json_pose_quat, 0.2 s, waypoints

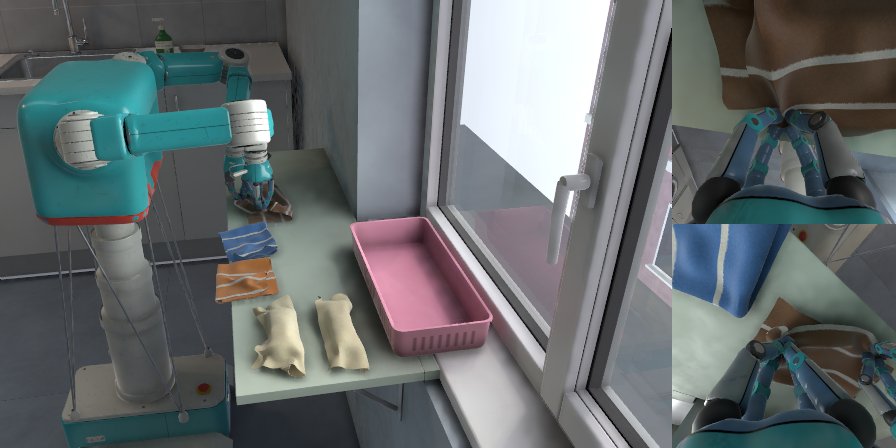R 382 2 47, 0 0 -100, 14 99 0, 0, tips 0 -4 123, 4 0 127, 0 7 127, -10 0 127. L 327 138 15, -1 0 -100, 85 -53 -1, 8, tips 0 11 124, 10 0 125, 0 -10 125, -11 0 124. Base. Camera 376 -1494 768, 12 88 -47, 99 -14 -1
{"right": {"position": [0.382, 0.002, 0.047], "rotation": [0.001, 0.070, 0.998, -0.002], "gripper": 0.000, "thumb": [0.000, -0.004, 0.123], "index": [0.004, 0.000, 0.127], "middle": [0.000, 0.007, 0.127], "ring": [-0.010, 0.000, 0.127]}, "left": {"position": [0.327, 0.138, 0.015], "rotation": [0.003, -0.873, -0.487, 0.005], "gripper": 0.008, "thumb": [0.000, 0.011, 0.124], "index": [0.010, 0.000, 0.125], "middle": [0.000, -0.010, 0.125], "ring": [-0.011, 0.000, 0.124]}, "base": [0.000, 0.000, 0.000]}

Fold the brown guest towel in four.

{"right": {"thumb": [0.000, 0.023, 0.101], "index": [-0.042, 0.000, 0.085], "middle": [0.000, -0.037, 0.085], "ring": [0.033, 0.000, 0.085]}, "left": {"position": [0.326, 0.138, 0.012], "rotation": [0.005, -0.873, -0.487, 0.007], "gripper": 0.000, "thumb": [0.000, -0.018, 0.103], "index": [-0.026, 0.000, 0.092], "middle": [0.000, 0.029, 0.090], "ring": [0.026, 0.000, 0.092]}}
